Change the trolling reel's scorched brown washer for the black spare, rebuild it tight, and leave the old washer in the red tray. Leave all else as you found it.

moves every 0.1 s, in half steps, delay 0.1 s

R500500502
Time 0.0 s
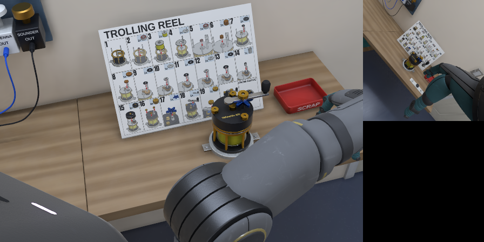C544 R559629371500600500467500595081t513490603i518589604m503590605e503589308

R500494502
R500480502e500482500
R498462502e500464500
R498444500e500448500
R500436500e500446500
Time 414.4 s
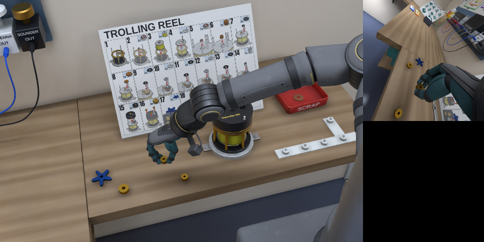C544 R483681411500600501401500516011t513527604i520550605m505550605e587617399

R591396539498432500500e566558492
R595404540498430500500e542550496
R602416543498430500500e526540498
R612440548498430500500e518534499
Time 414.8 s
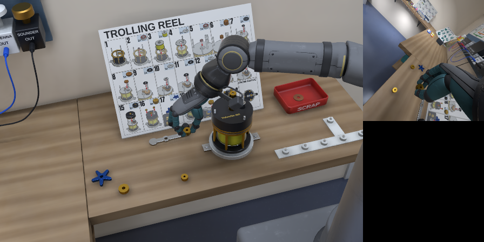C544 R498665417500600501403500477011t512527604i520549605m505550605e596625398

R621464553498432498500e516532498
R627484554498432498500
R625500552498434498500
R597524542498438498500
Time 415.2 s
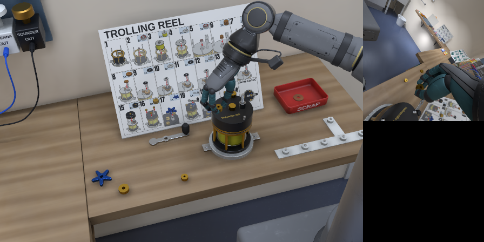C544 R515659424499600500416500446011t512527604i520549605m505550605e598629398

R565548527500448498500
R530560514500464498500
R513558504
R504544501e498524502
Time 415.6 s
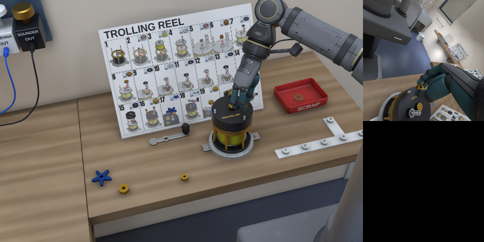C544 R528666430499600500438499422011t512527604i520549605m505550605e597634399

R502530500
R500522500t502513496i499493497
R500516500
hold
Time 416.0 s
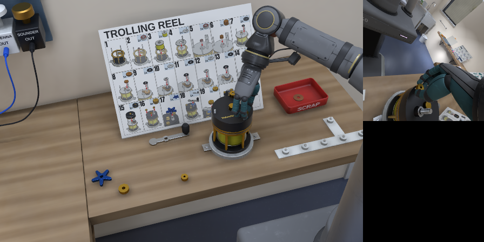C544 R529671430500600500439500421010t512527604i520549605m505550605e597636399

hold
hold
hold
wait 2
R500502502500546500500
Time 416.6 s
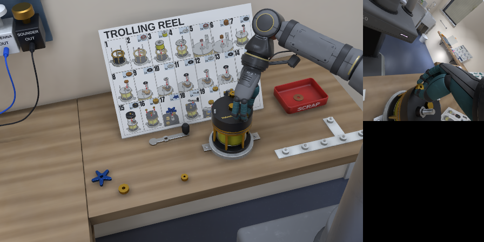C544 R529672430500600500439500421010t513527604i520550605m505550605e597636399

R500502502500592500500e574500456
R500500502500630500500
R500500502500640500500e600478422
R500500502500642502500
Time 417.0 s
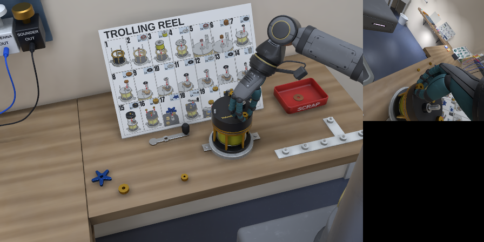C544 R529672430501600500405501470010t513527604i521550605m505550605e611634390

R500500502500642502500e565424421
R500500502500638502500
R500500502500634502500e503366441
R500502502500630502500
